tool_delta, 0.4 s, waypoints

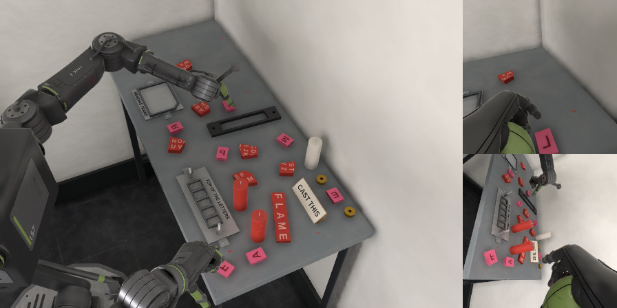R -42 899 439, 50 87 5, 14 -14 98, 72, tips 15 -12 123, 16 105 124, 6 44 75, -10 40 66, -21 39 60. L -13 1056 1139, 47 86 21, 41 0 -91, 39, tips 15 -10 124, 16 -83 125, 6 -44 74, -10 -40 66, -21 -39 59. Base. Camera 1116, 0 76 65, 100 0 0

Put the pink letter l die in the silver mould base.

R500500500500500500499t500500500i500500500m500500500r500500500l500500500 L479499536499500502501t500501500i500499500m500500500r500500500l499500501
